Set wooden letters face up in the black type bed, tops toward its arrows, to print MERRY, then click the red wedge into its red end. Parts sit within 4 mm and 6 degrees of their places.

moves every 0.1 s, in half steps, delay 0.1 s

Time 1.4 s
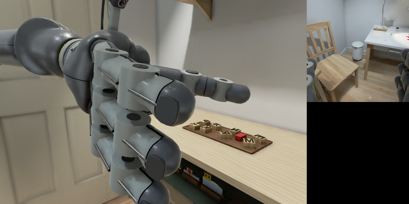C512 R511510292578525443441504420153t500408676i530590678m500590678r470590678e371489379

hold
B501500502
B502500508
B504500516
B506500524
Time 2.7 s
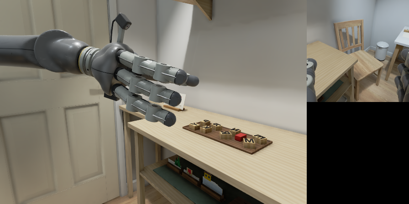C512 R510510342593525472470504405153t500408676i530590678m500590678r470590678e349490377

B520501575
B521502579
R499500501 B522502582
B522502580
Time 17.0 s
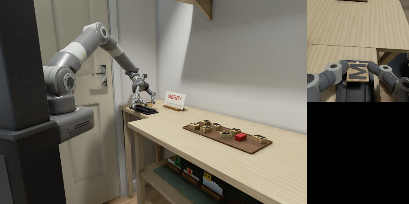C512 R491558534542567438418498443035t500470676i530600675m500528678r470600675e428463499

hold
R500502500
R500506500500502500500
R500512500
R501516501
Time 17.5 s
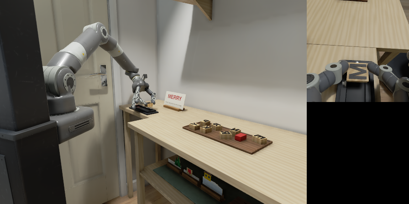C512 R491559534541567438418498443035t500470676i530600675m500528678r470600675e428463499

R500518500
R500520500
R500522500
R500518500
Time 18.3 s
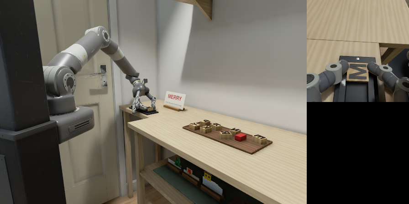C512 R491565534541567438418498443035t500470676i530600675m500528678r470600675e429466501

Rm500489497
Rt500506498m500490497
Rm500491498
Rt500505499i500500499m500492498r500500499
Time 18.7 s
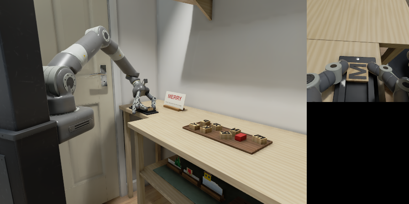C512 R491565534541567438418498443036t500470676i530600675m500528678r470600675e429466501

Rt500504499i500501499m500494498r500501499
Rt500501500i500501500m500498500r500501500
Rt500499500m500501500
Rt500498500i500499501m500502500r500499501
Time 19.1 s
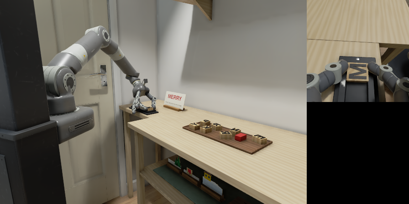C512 R492565534541567438418498443038t500469676i530601674m500529678r470601674e429466501

Rt500497500m500503500
Rt500496500m500503500
Ri500503498r500503498
Ri500512492r500512492
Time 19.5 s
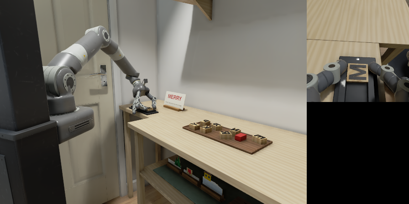C512 R492565534541567438418498443044t500465676i530600675m500532678r470600675e429466501

Rt500497500i500514491m500503500r500514491
R500492500i500515490r500515490
R501482499i500515489r500515489
R503468497i500511491r500511491
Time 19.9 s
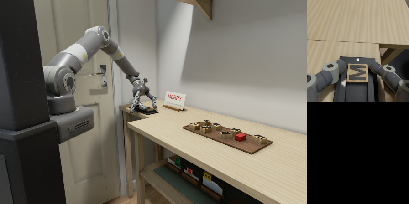C512 R492564534541567438418498443049t500463676i530617663m500535678r470617663e429465500

R507458493500498500500i500507494r500507494
R519456477497492497500
R534464458494486497500i500504496r500504496
R553478437493480496500
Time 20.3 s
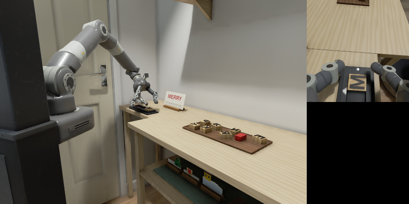C512 R496555529546565440421498438050t500463676i530622660m500535678r470622660e428458495

R569490419491474492500
R577498411493472490500i500504496r500504496
R578500406494470492500
R580500405494470495500
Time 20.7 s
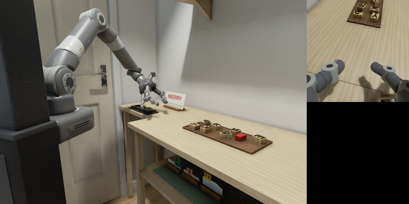C512 R512554510561559447436498423050t500463676i530621660m500535678r470622660e429447486

R581500403497470494500
R582500405498468496500
R581500403499468499500
R581500403500470500500
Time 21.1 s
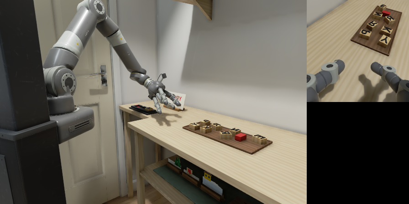C512 R531554489574556462455498411050t500462676i530621660m500535678r470622660e432439475

R581498403503470503500e530470444
R581498403505468507500e536472438
R581498403505470510500e538478438
R573500415503474511500e540484439
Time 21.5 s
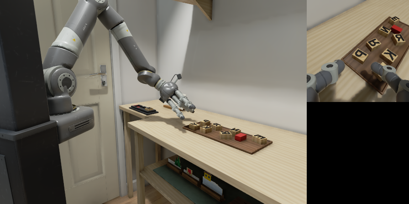C512 R549554469578560480477498403050t500462676i530621660m500535678r470622660e440433463

R563498425502476513500
R558496431502478513500
R549496441502482510500
R543498453502486510500
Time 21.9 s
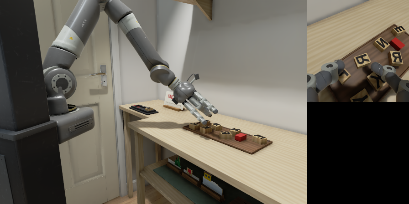C512 R561554454574567493493498400050t500462676i530621660m500535678r470622660e448431450

R541496459502486510500
R539498457502486510500
R541498453500486511500
R542498454500486511500
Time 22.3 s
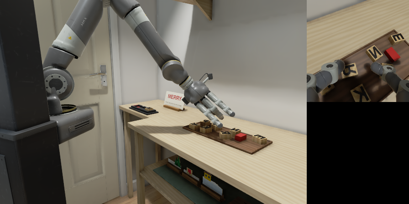C512 R569554445569573501503498400050t500462676i530621660m500535678r470622660e455431438

R541496456500486511500
R541496453499486513500
R553498443498482517500e543518442
R572500425498474523500e561536442
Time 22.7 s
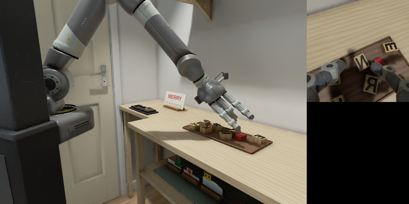C512 R579554434560580507515497401050t500462676i530621660m500535678r470622660e463434425

R581502415497472524500e572552455
R573506421494474524500e574562479
R557506438495480520500e563558493
R538506462496488513500
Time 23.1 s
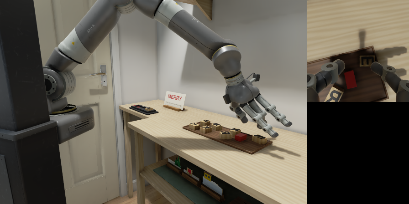C512 R594555418543589514534499406050t500462676i530621660m500535678r470622660e479446419

R519504479497494506500
R505502494
R501500499
hold
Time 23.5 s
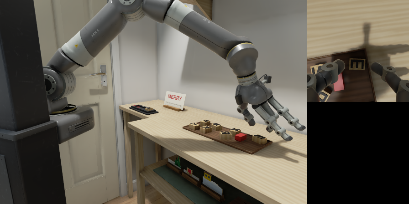C512 R597556415540591514536499407050t500462676i530621660m500535678r470622660e482449419

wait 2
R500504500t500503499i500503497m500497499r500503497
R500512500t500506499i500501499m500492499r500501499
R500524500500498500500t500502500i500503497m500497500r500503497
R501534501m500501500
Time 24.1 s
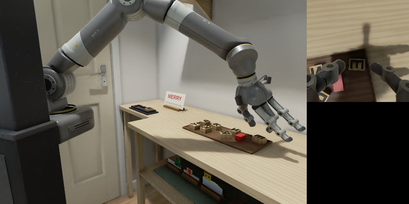C512 R597557415540591514536498407043t500465675i530620661m500531677r470620661e483450418

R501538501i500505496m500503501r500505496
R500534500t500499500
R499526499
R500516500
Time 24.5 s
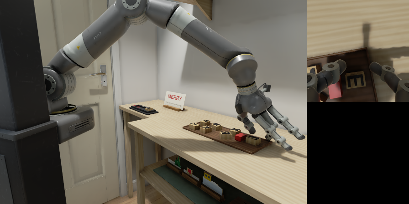C512 R597565415540591514537498407046t500465676i530624658m500534678r470624658e485454418

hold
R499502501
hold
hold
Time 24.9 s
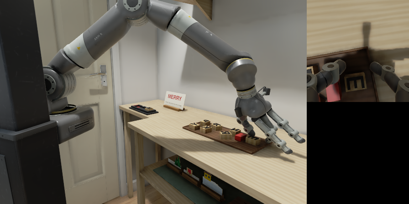C512 R597567415540591514537498407046t500465676i530625657m500534678r470625657e486454418

R500490500t500498500m500502500
R500478500
R499462499t500498500
R496452499501498496500
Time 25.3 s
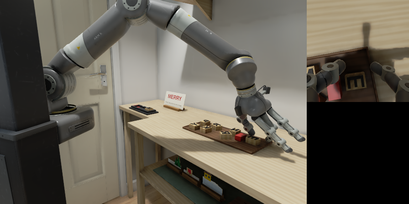C512 R597564415540591514537498407049t500463676i530625657m500535678r470625657e484452418

R488454495507492487500
R480464492510486480500
R475482488513484477500
R478498491513484477500
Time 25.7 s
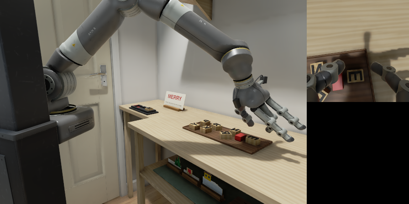C512 R594555414549585522543498410050t500463676i530625657m500535678r470625657e476445408

R478506491512486478500
R480512492511488483500e478508406
R484512494509490487500e482520396
R493502496508494491500e481524406
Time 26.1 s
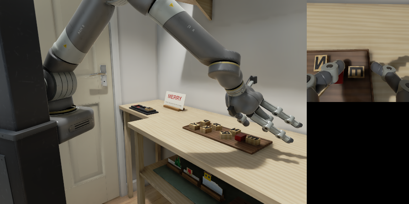C512 R590556413557575533552498415050t500463676i530625657m500535678r470625657e471446389

R497496497505498494500e486516444
hold
hold
hold
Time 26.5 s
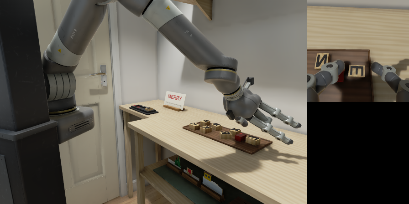C512 R589556412559572536553498415050t500463676i530625657m500535678r470625657e469447382

hold
hold
R501502499t500501500m500497499
R503506497t500504499i500498502m500493498r500497502
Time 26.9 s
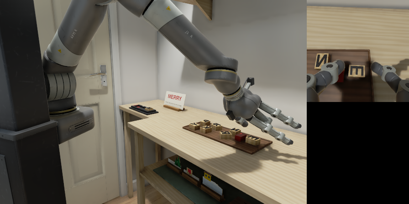C512 R589556412559572536553498415049t500463676i530625657m500535678r470625657e469448382

R504512496t500502500i500499500m500497500r500499500
R504516493t500505499i500498502m500494499r500497503
R504520493t500500501i500501499m500503501r500502498
R503524494i500504496
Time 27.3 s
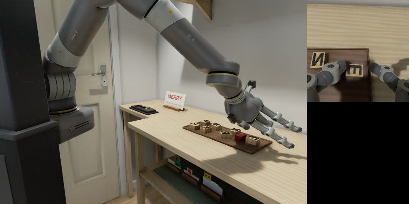C512 R590559411559572536553498415041t500466675i530621660m500530677r470623658e471449381

R501522499i500503497
R501518499t500499500i500503497r500505496
R499514499r500505496
R499508499
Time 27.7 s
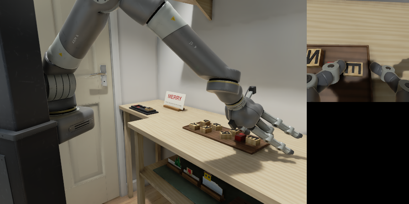C512 R591564410559572536553498415046t500465676i530622659m500533678r470623659e472453377

R495504509
R491502516
R489500517
R489498515
